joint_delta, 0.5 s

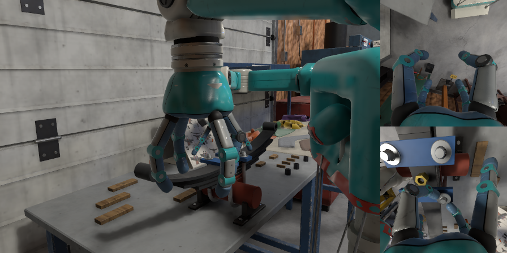R joints 80 47 -66 115 -86 94 -20, 376 -135 156, -7 0 -100, 22 -97 -1, 22, tips 0 -18 111, 87 0 116, 0 17 111, -79 0 120. L joints 71 89 -49 117 -73 99 -93, 375 367 260, -1 -1 -100, -78 -63 1, 77, tips 0 45 123, 45 0 123, 0 -45 123, -45 0 123. Torso joints 427. Base. Camera 327 708 381, 17 -97 -17, -99 -17 -3

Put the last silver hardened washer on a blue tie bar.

R496500497499496498498485t500504498i500500500m500496497r500500500 L500500500500500500500499t500500500i500500500m500500500r500500500
